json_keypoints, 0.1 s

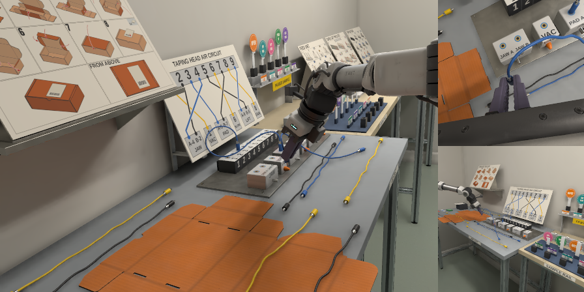R 770 36 110, 52 -11 -85, -22 -97 -1, 10. Base. Camera 405 953 458, 50 -81 -30, -86 -50 -9
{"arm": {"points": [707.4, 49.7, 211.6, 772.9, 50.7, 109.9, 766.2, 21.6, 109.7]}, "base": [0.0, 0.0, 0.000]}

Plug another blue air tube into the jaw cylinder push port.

{"arm": {"points": [710.3, 28.4, 194.9, 792.9, 29.1, 107.3, 790.7, 9.2, 107.3]}, "base": [0.0, 0.2, 0.000]}
